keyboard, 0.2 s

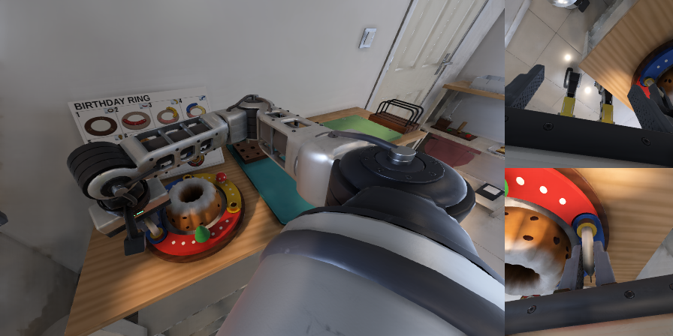R -238 347 216, -20 96 22, -73 0 -69, 14. L -399 205 88, 0 100 0, 58 0 81, 110. Base. Head -54 40. Camera 440, 0 64 77, 100 0 0

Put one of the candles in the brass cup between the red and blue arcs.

R> f4 x5
